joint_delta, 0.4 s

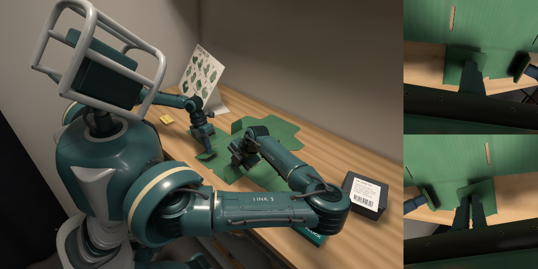R joints 91 45 -97 113 -83 62 -114, 413 -85 47, 0 39 -92, -1 -92 -39, 7. L joints 74 42 -80 112 87 -71 68, 412 61 31, 0 -41 -91, 0 -91 41, 0. Torso joints 254. Base. Camera -88 -502 687, 51 62 -60, 76 -65 -3

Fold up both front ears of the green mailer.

R566459506431550594479528 L560507510541492435552515 T498 B500500500
